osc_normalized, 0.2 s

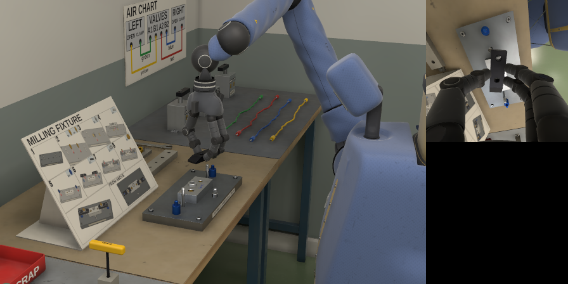R 510 36 137, -1 2 -100, -90 44 1, 24, tips 0 -23 176, 15 23 177, -15 23 178. Base. Camera 134 1724 766, 19 -92 -33, -98 -21 2

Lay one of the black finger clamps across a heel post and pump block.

[-0.009, -0.232, -0.063, 0.005, -0.007, 0.325, 0.88, 0.000, 0.000, 0.000, 0.000, 0.000, 0.000, 0.000, 0.000, 0.000, 0.000, 0.000, 0.000]
